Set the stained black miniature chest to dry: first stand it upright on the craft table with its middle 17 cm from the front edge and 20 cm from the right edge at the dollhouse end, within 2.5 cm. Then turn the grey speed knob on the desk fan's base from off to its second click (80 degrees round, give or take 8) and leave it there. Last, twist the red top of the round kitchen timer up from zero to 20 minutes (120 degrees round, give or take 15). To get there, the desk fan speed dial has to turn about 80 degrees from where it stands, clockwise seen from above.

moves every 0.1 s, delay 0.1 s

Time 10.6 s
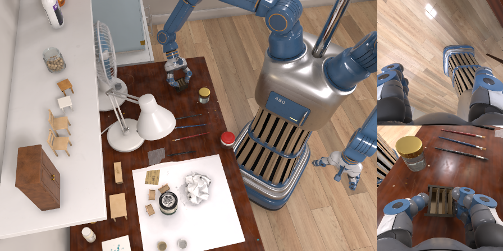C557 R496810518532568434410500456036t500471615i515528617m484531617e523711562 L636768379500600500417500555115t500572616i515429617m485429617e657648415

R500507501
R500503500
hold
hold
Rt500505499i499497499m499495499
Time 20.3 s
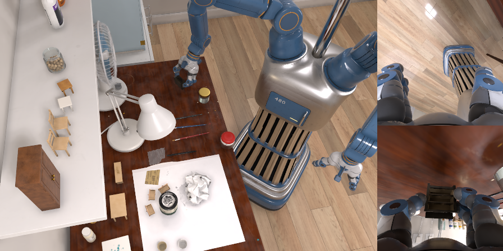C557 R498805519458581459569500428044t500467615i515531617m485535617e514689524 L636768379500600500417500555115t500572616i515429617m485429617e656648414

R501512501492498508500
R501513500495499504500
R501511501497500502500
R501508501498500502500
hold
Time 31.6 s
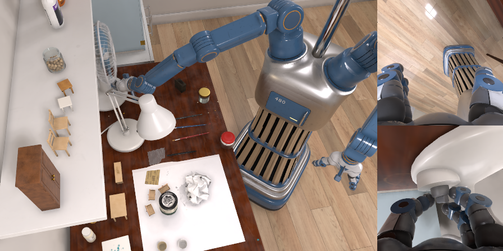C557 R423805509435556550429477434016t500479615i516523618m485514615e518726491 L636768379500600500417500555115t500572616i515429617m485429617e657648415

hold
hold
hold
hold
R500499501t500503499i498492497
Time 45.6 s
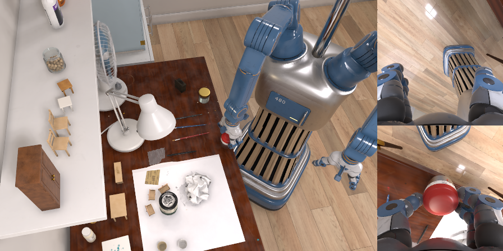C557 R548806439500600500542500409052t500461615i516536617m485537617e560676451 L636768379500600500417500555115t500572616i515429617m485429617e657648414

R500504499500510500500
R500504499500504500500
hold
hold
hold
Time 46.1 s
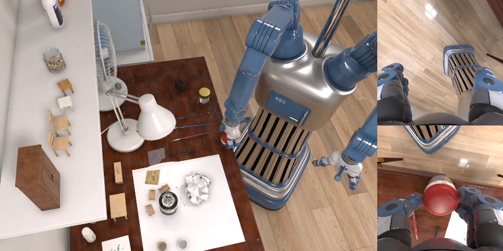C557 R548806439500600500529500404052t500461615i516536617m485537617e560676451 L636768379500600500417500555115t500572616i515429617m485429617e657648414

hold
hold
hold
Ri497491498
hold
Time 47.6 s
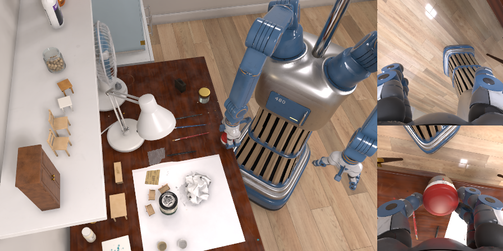C557 R549806439500600500529500404052t500461615i516536617m484537617e560676451 L636768379500600500417500555115t500572616i515429617m485429617e657648414

R500499499t500503500i499497500m501498500e503500499
Rt500499500i500500499m500501500e502500499
Rt500499500i500501500
Rt500498500i500502500m500502500
Rt500498500i500502500m500502500
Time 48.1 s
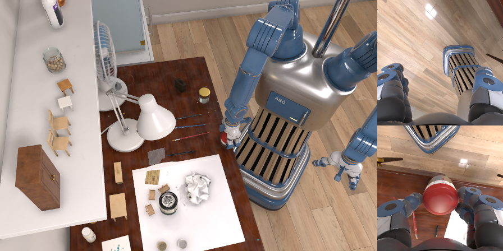C557 R548806439500600500530500404056t500459616i516538617m484538617e561676450 L636768379500600500417500555115t500572616i515429617m485429617e657648414

Rt500496500i500504500m500504500
hold
Rt500498500i500503500
Ri499502500m501502500
Ri499502500m501502500
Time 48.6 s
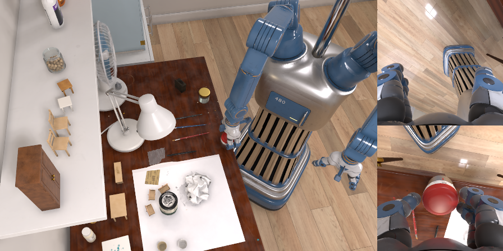C557 R548806439500600500530500404063t500455616i516542617m484542617e561676450 L636768379500600500417500555115t500572616i515429617m485429617e657648414

R500496500i499502500
R500491500t500498500i500503500m500503500
R500483501i500503500
R500476501t500498500m500503500
R501468500t500497500i500504500m500504500
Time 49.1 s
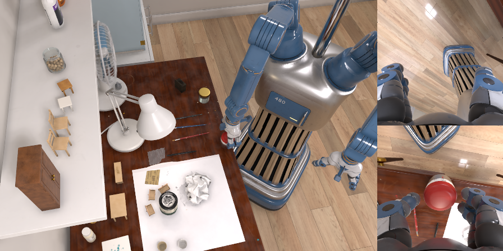C557 R548800439500600500529500404067t500454616i515544617m485544617e564670452 L636768379500600500417500555115t500572616i515429617m485429617e657648414

R500464500i500503500m500503500
R500463501t500495500i500505500m500504500e521472512
R500465501t500497500i500502500m500502500e521475512
R501473500t500496500i500503500m500503500e516481509
R500483500e511489506
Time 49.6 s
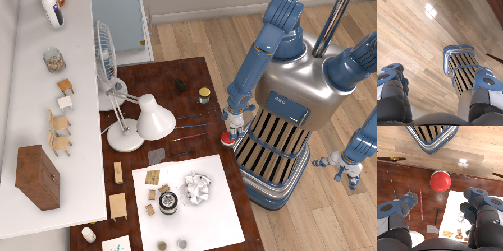C557 R548781439500600500530500404075t500450616i515548617m485548617e574655458 L636768379500600500417500555115t500572616i515429617m485429617e656648414

R500492500i500502500m500502500
hold
hold
hold
hold
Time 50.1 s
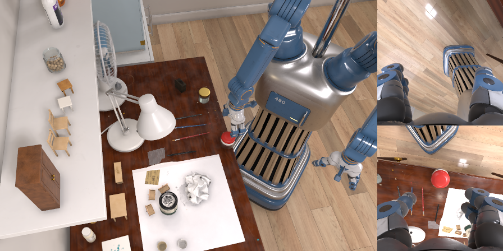C557 R549778439500600500530500404079t500448616i515550617m485550617e575654459 L636768379500600500417500555115t500572616i515429617m485429617e657648415

hold
hold
hold
hold
hold
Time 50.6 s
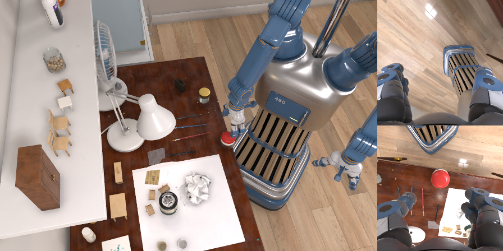C557 R549778439500600500530500404079t500448616i515550617m485550617e575654459 L636768379500600500417500555115t500572616i515429617m485429617e657648415

hold
hold
hold
hold
hold
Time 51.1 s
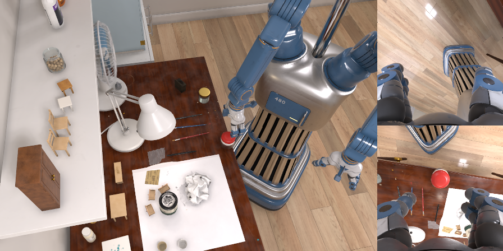C557 R549778439500600500530500404079t500448616i515550617m485550617e575654459 L636768379500600500417500555115t500572616i515429617m485429617e657648415

hold
hold
hold
hold
hold
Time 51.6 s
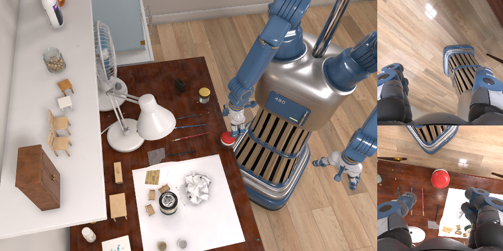C557 R549778439500600500530500404079t500448616i515550617m485550617e575654459 L636768379500600500417500555115t500572616i515429617m485429617e657648415

hold
hold
hold
hold
hold
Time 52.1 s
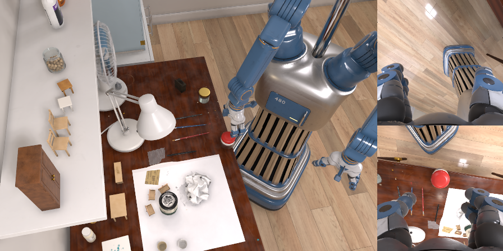C557 R549778439500600500530500404079t500448616i515550617m485550617e575654459 L636768379500600500417500555115t500572616i515429617m485429617e657648415

hold
hold
hold
hold
hold
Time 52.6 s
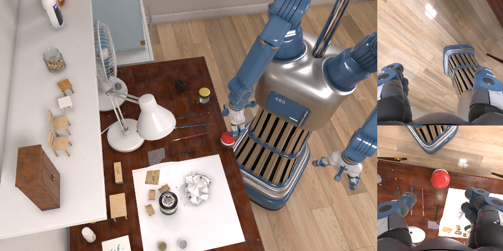C557 R549778439500600500530500404079t500448616i515550617m485550617e575654459 L636768379500600500417500555115t500572616i515429617m485429617e657648415

hold
hold
hold
hold
hold
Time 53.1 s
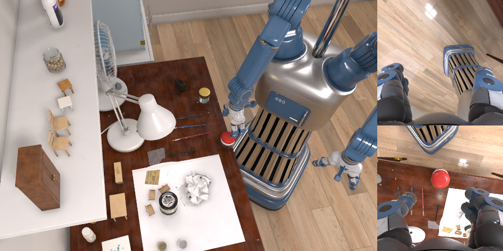C557 R549778439500600500530500404079t500448616i515550617m485550617e575654459 L636768379500600500417500555115t500572616i515429617m485429617e657648415

done
